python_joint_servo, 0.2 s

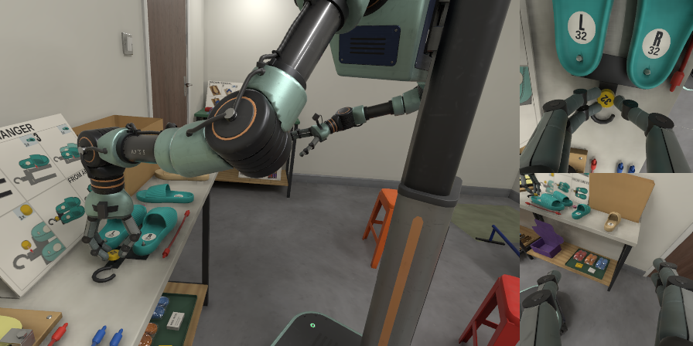R joints -33 47 106 110 -34 -8, 397 -276 144, 57 66 -49, 81 -56 20, 126, tips 0 -75 146, 12 74 147, -12 74 147. L joints -2 38 81 38 -80 36, 404 488 34, 3 2 -100, -74 -67 -3, 16, tips 0 19 145, 12 -16 146, -12 -13 146. Torso joints 804. Base. Camera -148 756 430, 53 -78 -34, -81 -59 7
right.servo_j([-0.569, 0.822, 1.851, 1.920, -0.587, -0.136])
right.gripper.move(0.126)
right.move_thumb(0.000, -0.075, 0.146)
right.move_index(0.012, 0.074, 0.147)
right.move_middle(-0.012, 0.074, 0.147)
left.servo_j([-0.032, 0.665, 1.416, 0.658, -1.388, 0.636])
left.gripper.move(0.016)
left.move_thumb(0.000, 0.019, 0.145)
left.move_index(0.012, -0.016, 0.146)
left.move_middle(-0.012, -0.013, 0.146)
torso.move(0.804)
base.move(0.000, 0.000, 0.000)

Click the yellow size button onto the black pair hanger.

right.servo_j([-0.571, 0.823, 1.852, 1.922, -0.586, -0.138])
left.servo_j([-0.023, 0.647, 1.391, 0.641, -1.375, 0.623])
left.gripper.move(0.002)
left.move_thumb(0.000, 0.004, 0.139)
left.move_index(0.012, -0.004, 0.141)
left.move_middle(-0.012, -0.003, 0.142)
